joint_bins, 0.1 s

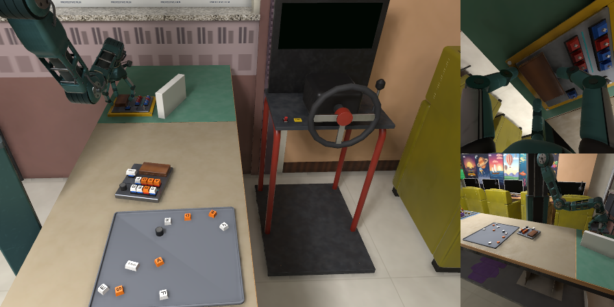R joints -46 21 85 24 -74 142, 382 369 835, 0 0 -100, -12 -99 0, 75, tips 0 -46 153, 39 23 152, -39 23 152. Torso joints 697. Base. Camera -61 -949 1495, 50 64 -58, 79 -62 1

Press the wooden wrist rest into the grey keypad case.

128 129 131 128 125 129 129 128 128 128 128 128 128 128 128 128 128 128 128 128
